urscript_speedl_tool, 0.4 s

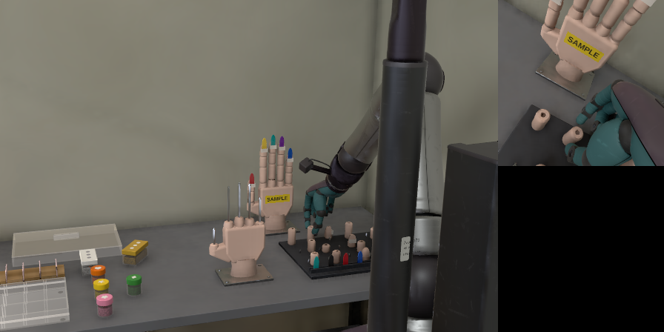R 156 568 1517, -16 99 -5, -30 0 96, 16, tips 15 25 124, 15 68 125, 6 44 75, -10 40 66, -21 39 60. Camera 616, 0 27 96, 100 -1 0

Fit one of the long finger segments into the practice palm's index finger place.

speedl(in_tool([0.000, 0.000, 0.000, 0.00, 0.00, 0.00]), a=5)
rq_move(224)
set_thumb([0.000, 0.012, 0.000])
set_index([0.002, -0.014, 0.000])
set_middle([0.000, 0.000, 0.000])
set_ring([0.000, 0.000, 0.000])
set_little([0.000, 0.000, 0.000])
